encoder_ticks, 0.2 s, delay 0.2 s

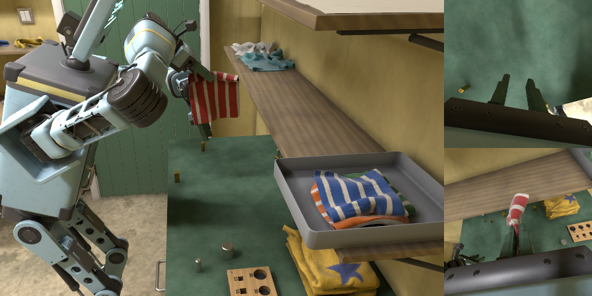R joints 140 31 -76 115 -105 100 81, 480 -99 1294, 76 1 -65, 1 -100 -1, 6. L joints 99 49 -80 117 -109 81 44, 487 184 963, 27 -13 -95, -42 -91 0, 32. Torso joints 452. Base. Camera 410 -1120 1600, 9 88 -47, 99 -10 0
3639,2397,1186,3359,856,3182,2970,6,3175,2602,1132,3382,810,2972,2544,32,452,0,0,2048

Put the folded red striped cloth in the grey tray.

3678,2398,1219,3297,885,3203,2906,4,3175,2602,1132,3382,810,2972,2544,32,452,0,0,2048
